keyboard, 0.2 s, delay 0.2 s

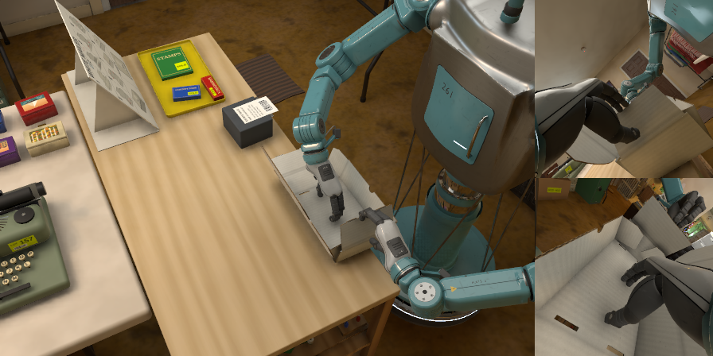R 156 1122 865, 0 100 -1, 40 -1 -92, 69, tips 15 5 124, 22 89 125, 5 88 125. L 234 1010 706, -33 64 69, 28 76 -58, 47, tips 15 -16 124, 21 -78 126, 4 -77 125. Base. Camera 1899, 0 76 65, 100 1 0

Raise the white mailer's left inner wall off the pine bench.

R> r1 x33 thumb 1 19 -2 index -1 -10 -1 middle 0 -5 -1 L> d3 r27 s5 k1 z23 thumb 0 1 0 index 0 -1 0 middle 0 -1 0
